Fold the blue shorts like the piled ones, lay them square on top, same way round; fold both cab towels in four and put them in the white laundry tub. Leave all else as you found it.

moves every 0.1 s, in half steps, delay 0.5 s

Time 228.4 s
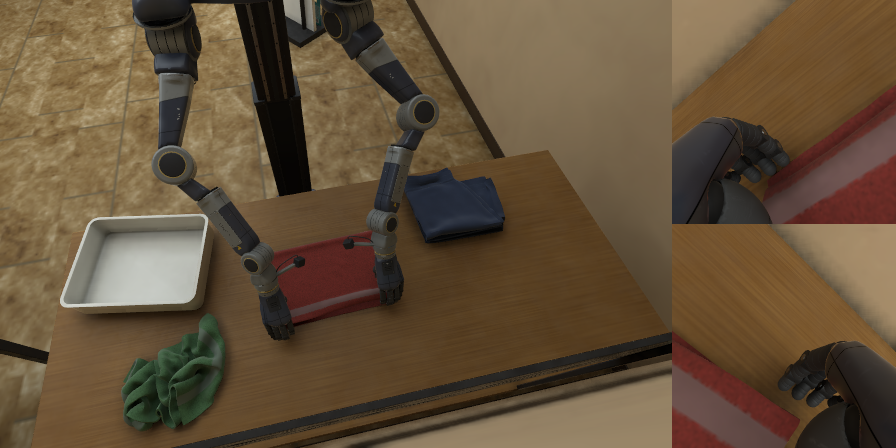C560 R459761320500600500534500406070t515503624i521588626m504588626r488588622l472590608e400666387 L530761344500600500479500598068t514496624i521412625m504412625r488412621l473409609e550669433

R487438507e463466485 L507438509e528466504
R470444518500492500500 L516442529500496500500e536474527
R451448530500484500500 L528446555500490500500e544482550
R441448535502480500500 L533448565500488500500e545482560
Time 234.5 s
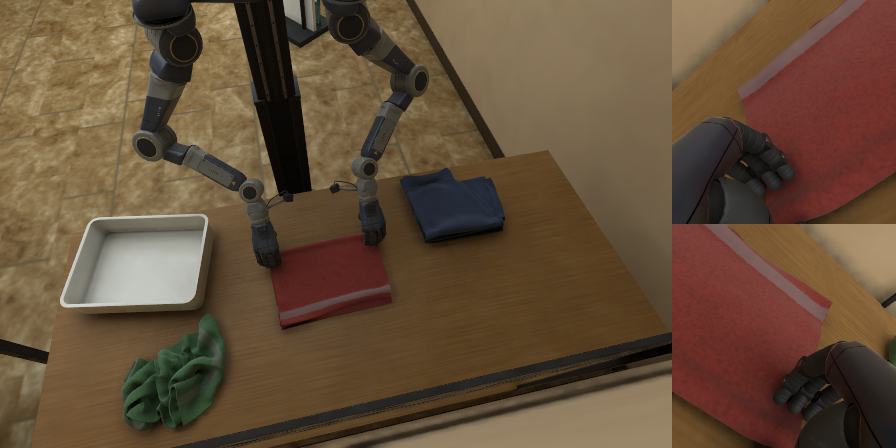C560 R446764374503600491528491404036t515521624i521572625m504572625r488572622l473574609e367687427 L521764392502600491479509597035t515478624i521428626m504429626r488428622l473425610e552681482

R500504496t499504500i500494500m500495500r500494500l500495500 L500502498t500495500i500507500m500506500r500505500l500506500
R500504496t499504500i500494499r500494500l500495500 L500504498t500495499i500508499m500506499r500505500l500506500
R500504498t500505500i500493499m500496500r500494500l500495500 L502504496t500493499i500509499m500506499r500505500l500506500e503498488
R500504500t500505500i500494500m500496501r500494499l500495500 Lt500497499i500506499m500501499r500506500l500507500
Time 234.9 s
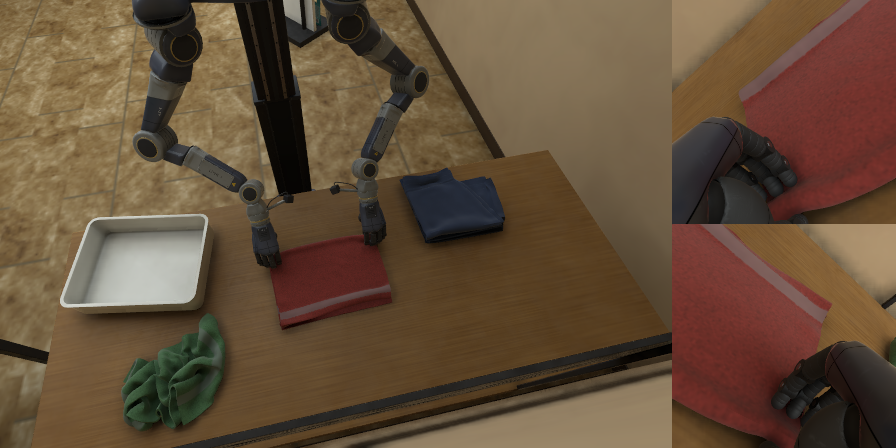C560 R446764372503600491528491404026t515525624i521567626m504567625r488564622l473567609e368688427 L521764391502600491479509597021t515472625i521435626m504436626r488435622l472430610e552681482

R500504500t500506500m500496501r500494499l500495500 L500504500t501488497i500507498m500503499r500507500l500508500
Rt500507499i500499499m500495500r500494500l500495500 Lt502478493i499511495m500505498r500506500l500507500
Rt500503499i500500499m500494500l500495500 Lt502472490i499515494m500507497
Rm500494499l500495500 Li499514494
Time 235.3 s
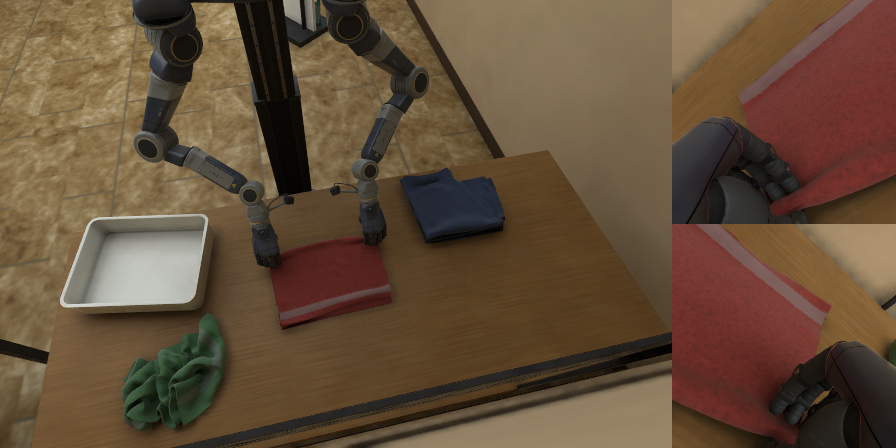C560 R447764371503600491528491404017t515529624i521561626m504562625r488556622l473560609e368688426 L521764390502600491479509597013t515469625i521441626m504441626r488441622l472437610e552681481

Rt501511497i500492498m500498498r500504500l500501500
Rt502520494i499488496m501497497
Rt503526491i499485495m501495497
Rr500501500
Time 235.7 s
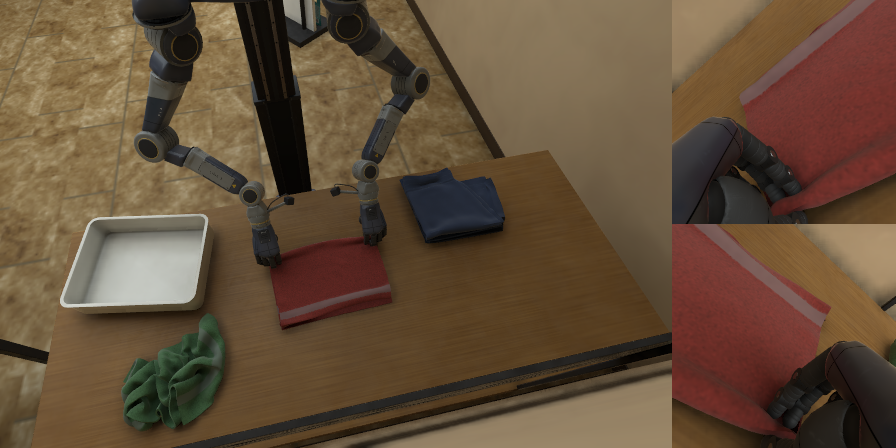C560 R447764370503600491528490404012t515531625i521559626m504558626r487549622l473554609e369688426 L521764389501600491479509597010t515469625i521444626m504443625r487448622l472446610e553681480

hold
R498504502
Rl500499500
hold
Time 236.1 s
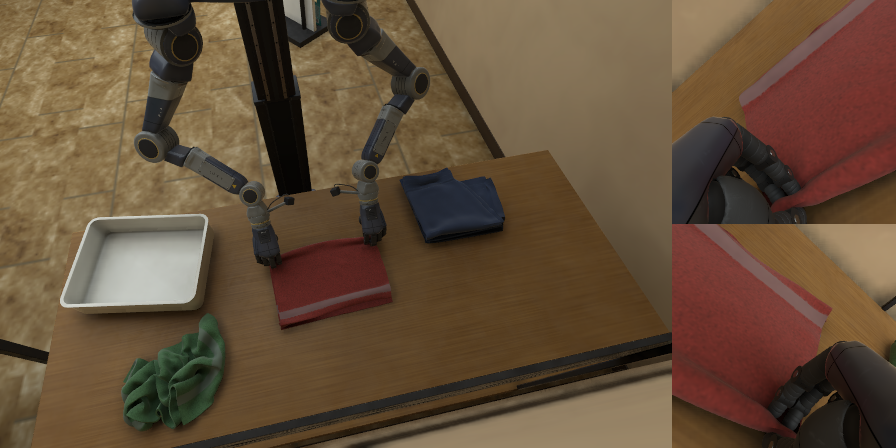C560 R447764370503600491528491404008t515534624i521559626m504556625r488550622l473552609e369688426 L521764389501600491479509597008t516466624i521444626m504443625r488450622l472448610e553681479

R498502502t502521492 L502502502
R498494500 L502494500
R498486498i499484494 L502484498
R498480496m500493497r500499500 L502478496t500477491
R500474496 L500474496
R501464494498500500500 L501462492498500498500
R501452488496500500500 L503452486496500498500m501507498
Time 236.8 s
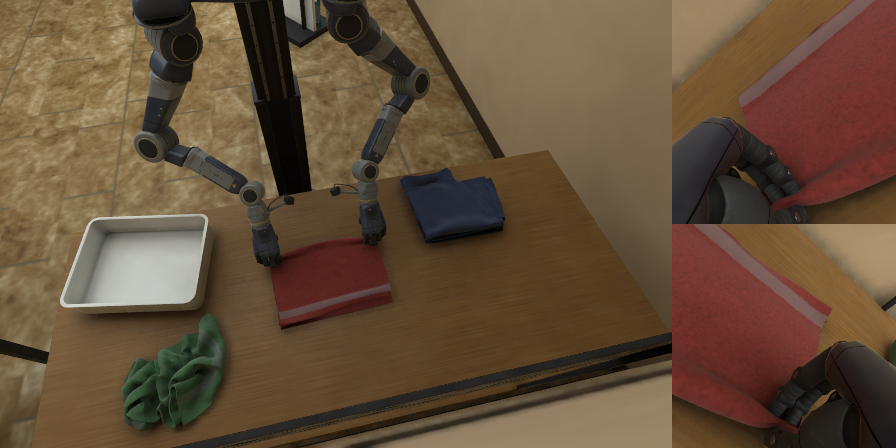C560 R447764371503600491528491404005t516538624i521559626m504557625r487551622l473552609e369688426 L521764389501600491480509597006t518465624i521445625m504443625r488450622l472448610e553681479

R501448486496500500500 L503448484496500500500
R503448486496500500500 L503446484496500500500
R503448486496500498500e491488483 L504446482496500500500i499514495m500507497r500501500l500501500
R503450488496500498500 L501452484496500500500
